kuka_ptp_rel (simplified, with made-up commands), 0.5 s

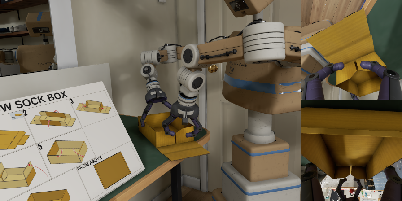R joints 89 18 -89 79 -61 18 -33, 432 -18 50, -8 56 -82, -99 -14 0, 126, tips 0 -84 139, 0 81 141. L joints 102 38 -104 106 -58 10 -35, 408 159 46, 6 -38 -92, 96 -23 16, 36, tips 0 28 132, 0 -25 130. Torso joints 470. Base. Camera 660 1043 379, -17 -96 -21, -98 18 -6

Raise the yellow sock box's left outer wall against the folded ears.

R: GRIP(125.6)
R: SET_thumb({thumb_x 0.0, thumb_y 4.3, thumb_z 1.0})
R: SET_index({index_x 0.0, index_y -6.4, index_z 0.0})
L: PTP_REL {A1 2.79, A2 0.41, A3 -3.48, A4 2.52, A5 -2.34, A6 -3.26, A7 -16.24}
L: SET_thumb({thumb_x 0.0, thumb_y -2.6, thumb_z -4.0})
L: SET_index({index_x 0.0, index_y -9.3, index_z 2.9})
